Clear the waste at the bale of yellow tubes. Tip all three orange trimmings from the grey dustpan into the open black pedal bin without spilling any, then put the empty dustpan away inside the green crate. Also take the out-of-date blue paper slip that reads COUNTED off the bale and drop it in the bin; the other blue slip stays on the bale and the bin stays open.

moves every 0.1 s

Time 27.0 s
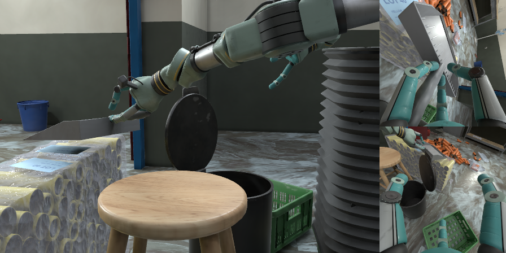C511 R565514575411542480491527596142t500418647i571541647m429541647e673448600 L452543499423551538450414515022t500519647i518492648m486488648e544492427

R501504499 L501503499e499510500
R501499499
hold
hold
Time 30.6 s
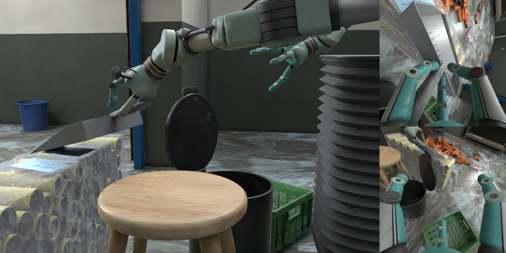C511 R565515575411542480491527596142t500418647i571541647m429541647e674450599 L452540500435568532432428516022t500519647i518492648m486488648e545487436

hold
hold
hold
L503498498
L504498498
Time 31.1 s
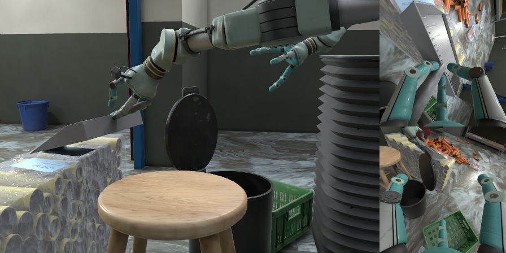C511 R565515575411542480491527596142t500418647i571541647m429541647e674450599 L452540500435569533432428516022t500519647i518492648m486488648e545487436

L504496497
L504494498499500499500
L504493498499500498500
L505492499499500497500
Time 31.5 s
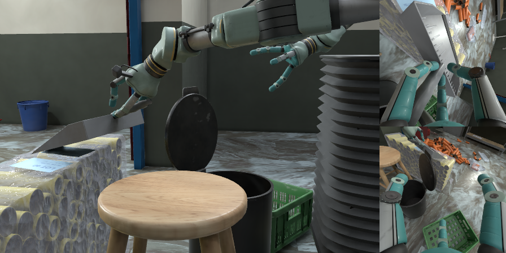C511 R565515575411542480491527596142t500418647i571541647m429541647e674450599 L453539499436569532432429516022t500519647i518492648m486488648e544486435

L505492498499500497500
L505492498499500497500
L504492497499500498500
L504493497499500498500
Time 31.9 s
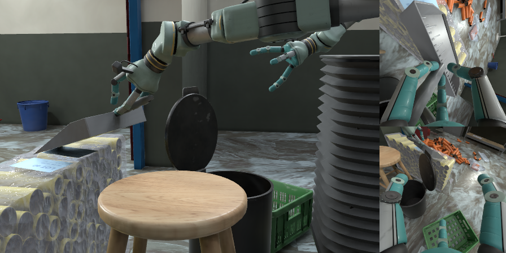C511 R565515575411542480491527596142t500418647i571541647m429541647e674450599 L454537499438572531429432517022t500519647i518492648m486488648e544485435

L504493497499500498500
L505494498499500498500
L505493498499500498500
L505493498499500498500
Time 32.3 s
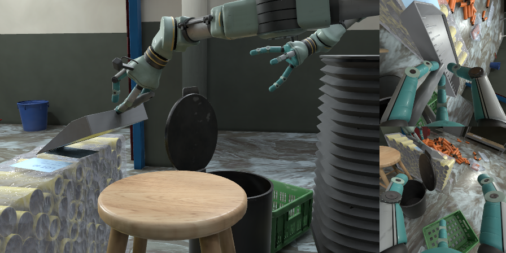C511 R565515575411542480491527596142t500418647i571541647m429541647e674450599 L455535499440574530427434518022t500519647i518492648m486488648e544483434

L505493497499500497500
L504493497
L504494497499500498500
L505494498499500498500
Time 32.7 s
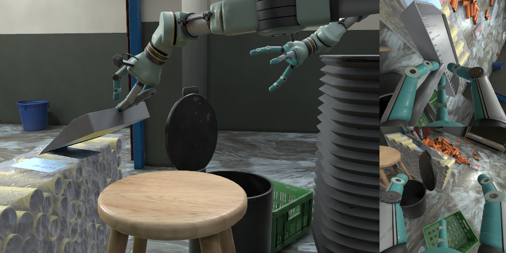C511 R565515575411542480491527596142t500418647i571541647m429541647e674450599 L456534498442576529425436519022t500519647i518492648m486488648e543482434

L505494498499500498500
L505494498499500498500
L504494497499500498500
L504494497499500498500
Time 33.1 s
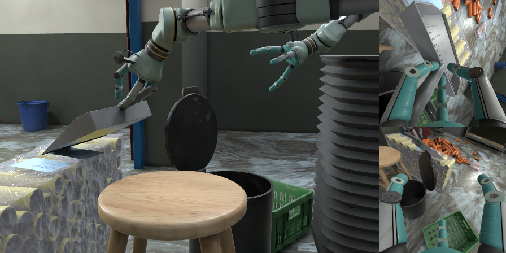C511 R565515575411542480491527596142t500418647i571541647m429541647e674450599 L458532498444578528424438520022t500519647i518492648m486488648e543481434

L504494498
L505495498499500499500
hold
hold
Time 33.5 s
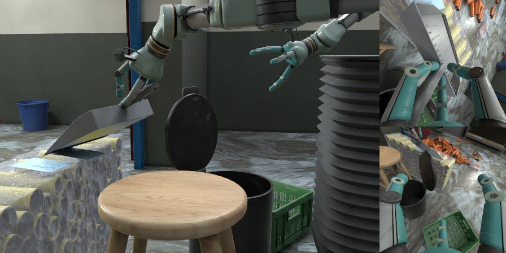C511 R565515575411542480491527596142t500418647i571541647m429541647e674450599 L459531497445579527423440521022t500519647i518492648m486488648e543480434

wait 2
L502497499
L503497500500499500500
L504498501500498500500
L505498502500497500500
L505499503501497501500
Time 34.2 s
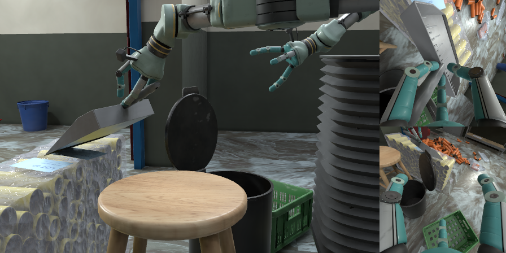C511 R565515575411542480491527596142t500418647i571541647m429541647e674450599 L459531498445580526422440519022t500519647i518492648m486488648e543480434

L505498503501497501500
L505499502500497501500
L505499502500497500500
L505499503500497500500
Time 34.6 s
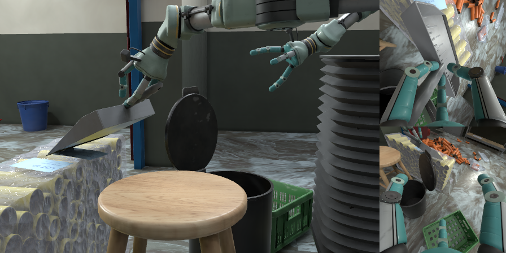C511 R565515575411542480491527596142t500418647i571541647m429541647e674450599 L461532499444579524422440516022t500519647i518492648m486488648e543480434

L505498503501496500500
L505498503500496501500
L505498503500496501500
L505499503500497501500
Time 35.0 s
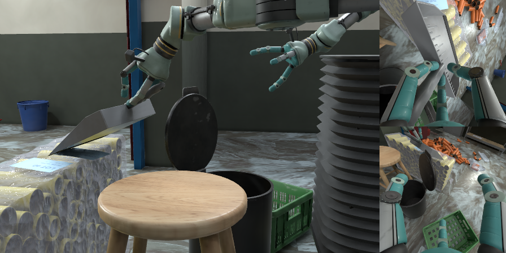C511 R565515575411542480491527596142t500418647i571541647m429541647e674450599 L462532500442579521422439512022t500519647i518493648m486488648e544479436

L505499503500497500500
L505499502500497500500
L505499503500497500500
L505498502501496501500
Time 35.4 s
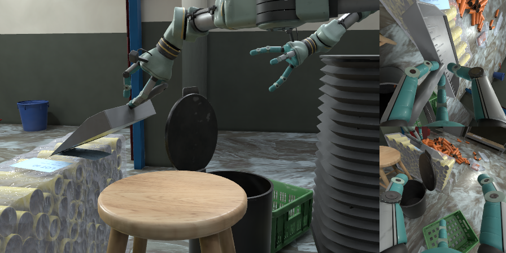C511 R565515575411542480491527596142t500418647i571541647m429541647e674450599 L463532502441579519421439509022t500519647i518493648m486488648e544479437

L505498503501496501500
L505498502500496501500
L504499503500497501500
L504499503500497500500
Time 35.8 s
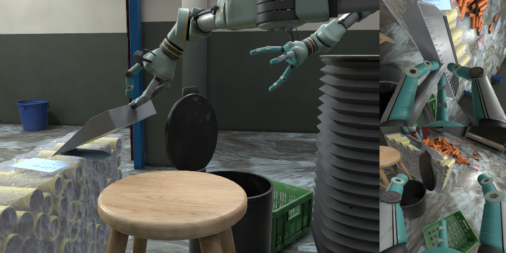C511 R565515575411542480491527596142t500418647i571541647m429541647e674450599 L464532503440578517422438506022t500519647i518493648m486488648e545479439

L503499502
L503498500500498500500
L502498499
hold
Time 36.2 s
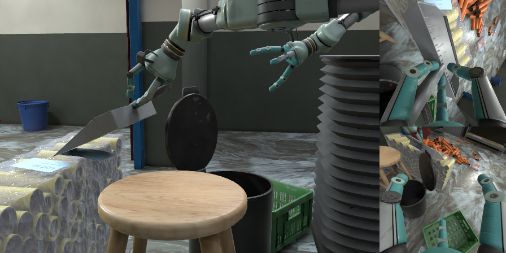C511 R565515575411542480491527596142t500418647i571541647m429541647e674450599 L465533504439578516421438504022t500519647i518493648m486488648e545479440

hold
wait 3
L502498499500500501500
L502497499501500502500
L502496498501500504500e498497492
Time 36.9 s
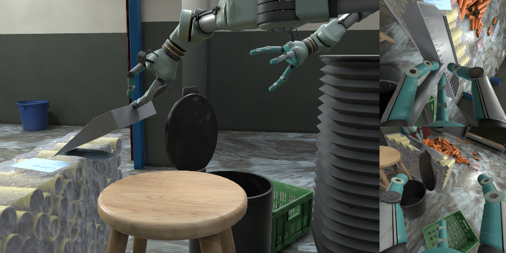C511 R565515575411542480491527596142t500418647i571541647m429541647e674450599 L465532504438577516422437504022t500519647i518493648m486488648e545479439

L502494496502501505500e495495487
L504492490502501506500
L507490484502500506500
L509490473501499506500
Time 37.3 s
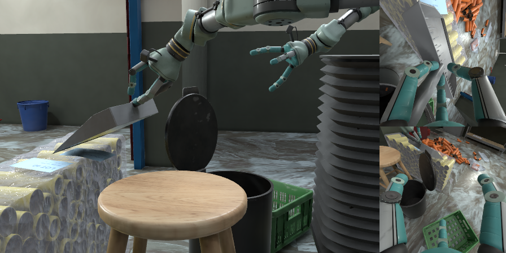C511 R565515575411542480491527596142t500418647i571541647m429541647e674450599 L466530500433572518427432503022t500519647i518493648m486487648e542477432

L511492465501498505500
L513495458501497504500
L517498455501495504500
L525500458501495503500
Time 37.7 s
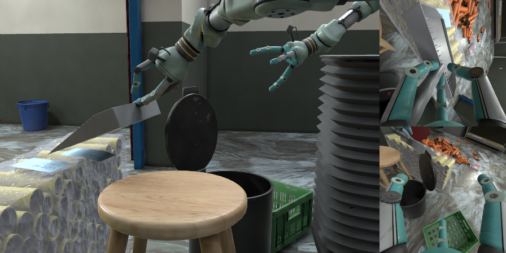C511 R565515575411542480491527596142t500418647i571541647m429541647e674450599 L471529486429569515430428499023t500519647i518493648m487487648e539475415

L532502463501495503500
L540503471501496503500
L545505476500496503500
L547507481500497502500
